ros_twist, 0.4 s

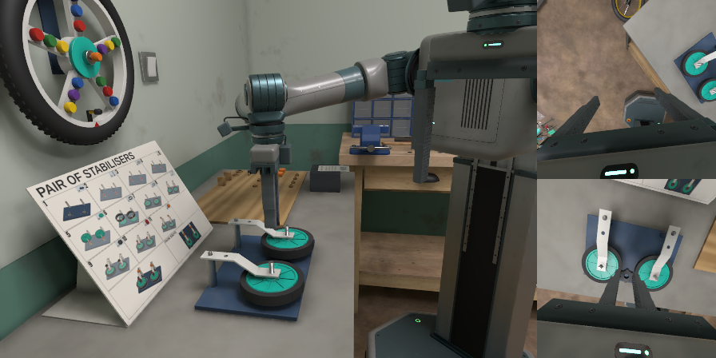R 624 -82 140, -1 -1 -100, -66 -75 1, 28. L 563 301 304, 0 0 -100, 26 -97 0, 128. Base. Camera 978 519 442, -48 -83 -29, -86 51 -4

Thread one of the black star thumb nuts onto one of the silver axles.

right_twist: {linear: {x: 0.069, y: 0.111, z: -0.070}, angular: {x: -0.01, y: 0.00, z: -0.09}}
right_gripper: {position: 0.000}
left_twist: {linear: {x: 0.000, y: 0.001, z: 0.000}, angular: {x: 0.00, y: 0.00, z: 0.00}}
left_gripper: {position: 0.128}
cmd_vel: {linear: {x: 0.000, y: 0.000}, angular: {z: 0.000}}
